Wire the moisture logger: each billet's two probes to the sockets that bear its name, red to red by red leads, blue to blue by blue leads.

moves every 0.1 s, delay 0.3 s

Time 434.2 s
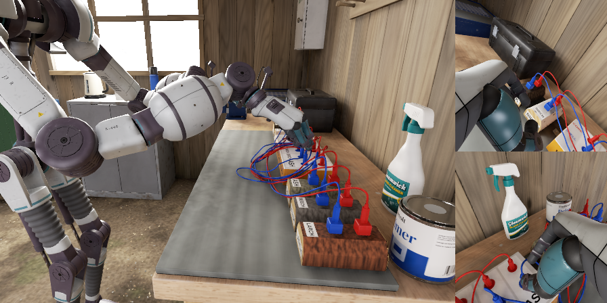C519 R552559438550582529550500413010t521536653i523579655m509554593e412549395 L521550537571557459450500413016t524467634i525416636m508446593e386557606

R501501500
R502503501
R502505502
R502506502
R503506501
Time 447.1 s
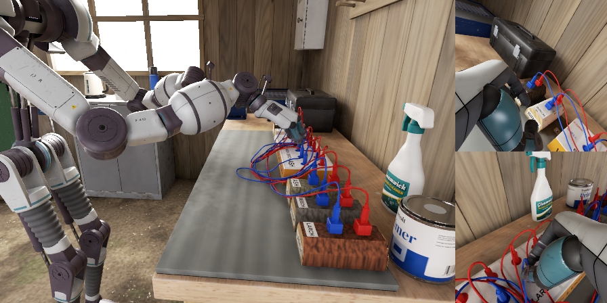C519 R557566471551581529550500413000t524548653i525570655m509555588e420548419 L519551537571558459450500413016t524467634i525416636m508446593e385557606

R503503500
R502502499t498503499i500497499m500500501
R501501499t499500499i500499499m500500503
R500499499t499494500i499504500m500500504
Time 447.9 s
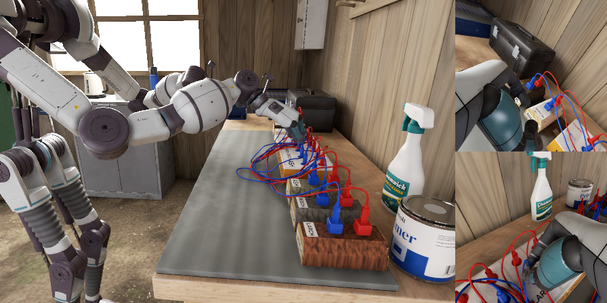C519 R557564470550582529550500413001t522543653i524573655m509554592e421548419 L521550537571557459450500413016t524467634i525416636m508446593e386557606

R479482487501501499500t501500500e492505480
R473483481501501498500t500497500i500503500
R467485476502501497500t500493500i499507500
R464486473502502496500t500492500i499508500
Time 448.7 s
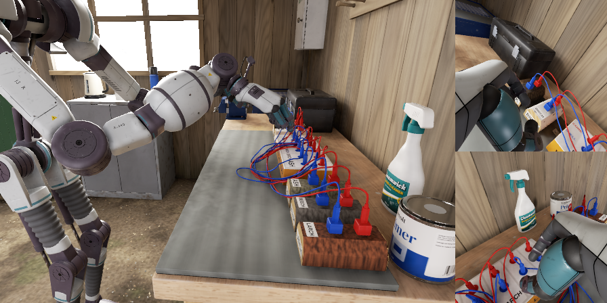C519 R536549455556577530547500412022t521529653i523588655m509555593e408555400 L520550537571557459450500413016t524467634i525416636m508446593e386557607

R463495471503502496500e465512471
R465498472503502495500e464510473
R469501476503502495500e465509476
R478505483502501497500
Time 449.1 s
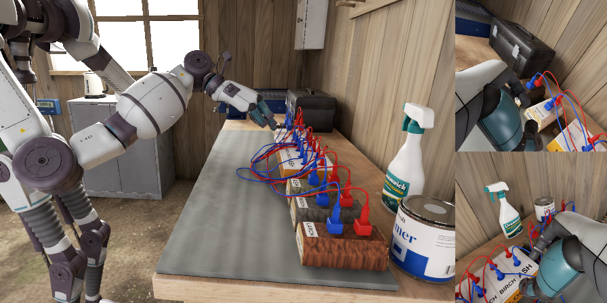C519 R523545444562573530545500411023t521528653i523588655m509555593e394561387 L520550537571557459450500413016t524467634i525416636m508446593e386557607

R488506490501501498500
R495506496
hold
hold
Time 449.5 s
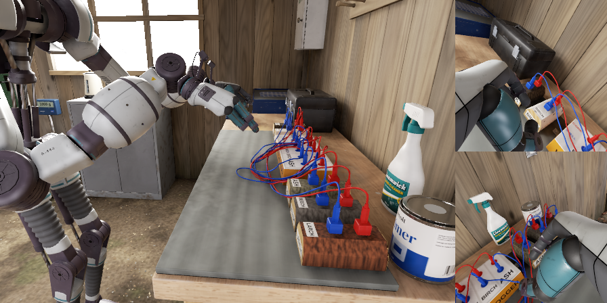C519 R511545434567567532542500409023t521528653i523588655m509555593e382564379 L520550537571557459450500413016t524467634i525416636m508446593e386557606

hold
hold
hold
hold
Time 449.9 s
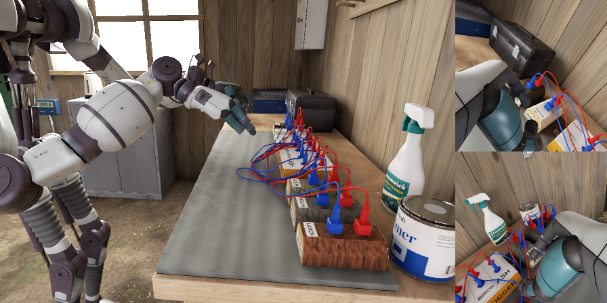C519 R511546434567567531542500409023t521528653i523588655m509555593e381564379 L520550537571557459450500413016t524467634i525416636m508446593e386557606

hold
hold
hold
hold
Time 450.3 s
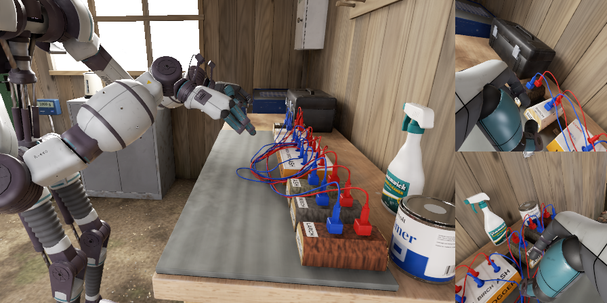C519 R511546434567567531542500409023t521528653i523588655m509555593e381564379 L520550537571557459450500413016t524467634i525416636m508446593e386557606

hold
hold
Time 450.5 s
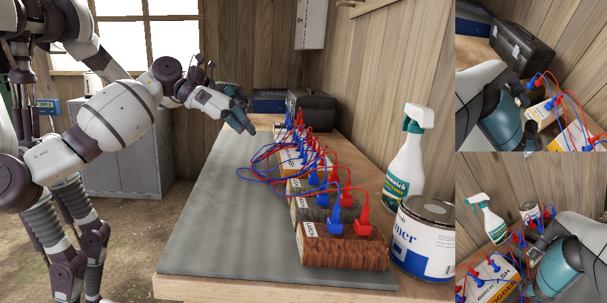C519 R511546434567567531542500409023t521528653i523588655m509555593e381564379 L520550537571557459450500413016t524467634i525416636m508446593e386557606

hold
hold
R500500500
done
